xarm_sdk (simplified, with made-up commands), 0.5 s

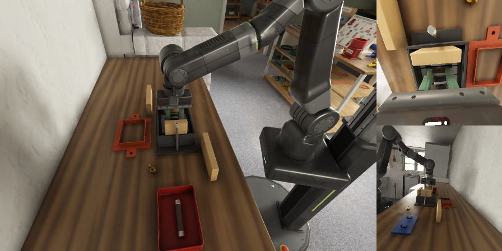R 557 114 62, 0 0 -100, 95 31 0, 31. Base. Camera 435 614 502, 11 -74 -67, -98 -17 3
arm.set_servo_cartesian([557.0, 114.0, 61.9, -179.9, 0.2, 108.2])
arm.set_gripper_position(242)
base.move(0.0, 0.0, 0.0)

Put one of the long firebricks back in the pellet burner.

arm.set_servo_cartesian([555.8, 114.2, 61.2, -179.7, 0.2, 108.2])
arm.set_gripper_position(343)
